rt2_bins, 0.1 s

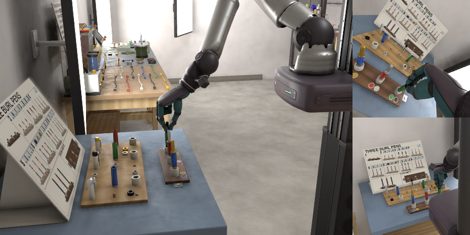R 499 -31 104, 6 -2 -100, 100 8 6, 0, tips 15 41 124, 24 56 125, 7 49 125, -10 42 59, -21 41 54. Base. Camera 542 1093 514, -6 -95 -32, -100 7 -1

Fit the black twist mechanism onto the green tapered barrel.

0 129 127 127 128 128 128 255 128 128 128 128 128 128 128 128 128 128 128 128 128 128 128 128 128 128
